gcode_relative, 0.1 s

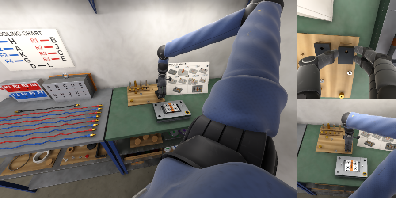R 555 -633 65, -1 2 -100, -84 55 2, 38, tips 0 -31 176, 15 29 178, -15 29 178. Base. Head -44 40. Camera 116 -68 610, 55 -52 -65, -69 -72 0

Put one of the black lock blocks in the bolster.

G91 G1 X0.1 Y1.2 Z0.9 A0.0 B0.0 C0.0 S22.6
